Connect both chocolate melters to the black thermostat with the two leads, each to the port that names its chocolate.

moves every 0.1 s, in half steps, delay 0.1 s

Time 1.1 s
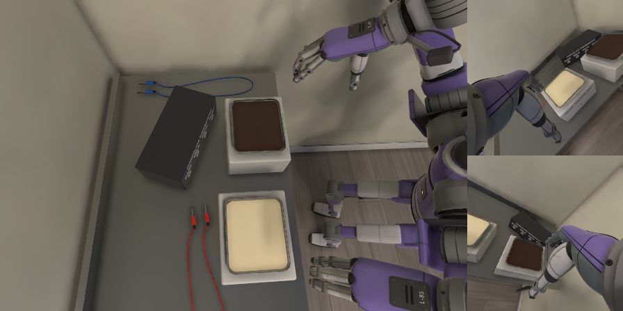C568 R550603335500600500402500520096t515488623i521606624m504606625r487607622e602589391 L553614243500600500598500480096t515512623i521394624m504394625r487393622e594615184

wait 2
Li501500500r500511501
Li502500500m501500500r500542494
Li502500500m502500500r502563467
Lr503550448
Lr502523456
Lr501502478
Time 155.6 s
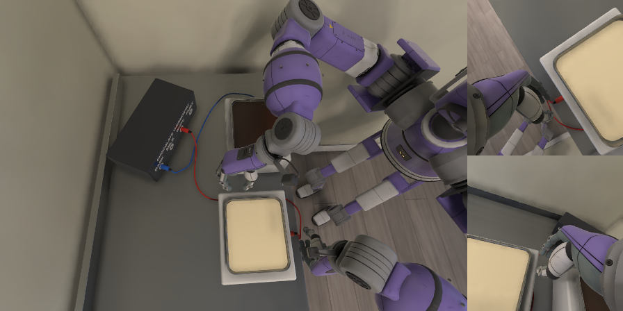C568 R508647293502597474401506515026t515527624i524567626m506569626r490540566e539603378 L554659260489574566497433574024t515473625i523433626m506434625r490460566e622619209

R538456557502500501500m500497499e505514553 L561406504500502497500
R535462555 L561410504
R530468545 L552424503
R522478531 L536448504
R509490515 L517472501
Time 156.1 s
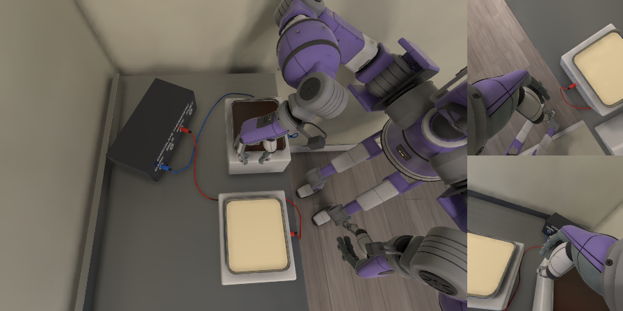C568 R517638306501597475401505515024t515527624i524567626m506566626r490540566e541604389 L568639261490574566497433575024t515473625i523433626m506434625r490460566e630611208

hold
hold
L500500500
hold
R500500500
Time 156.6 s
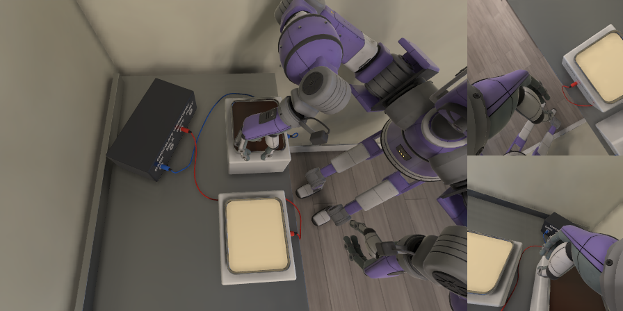C568 R517638306502597475401505515024t515527624i524567626m506566626r490540566e542604389 L569638261490574566497433574024t515473625i523433626m506434625r490460566e631610208

hold
hold
hold
hold
hold
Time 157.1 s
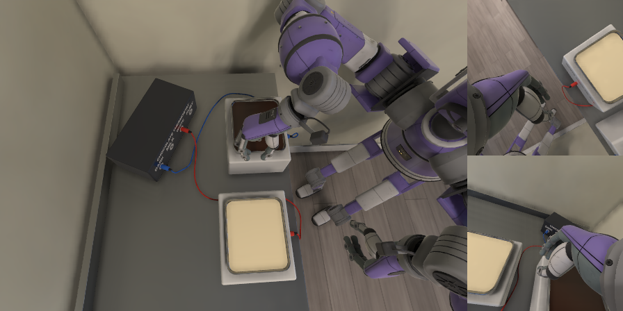C568 R517637306502597475401505515024t515527624i524567626m506566626r490540566e542604389 L569638261490574566497433574024t515473625i523433626m506434625r490460566e631610208

done
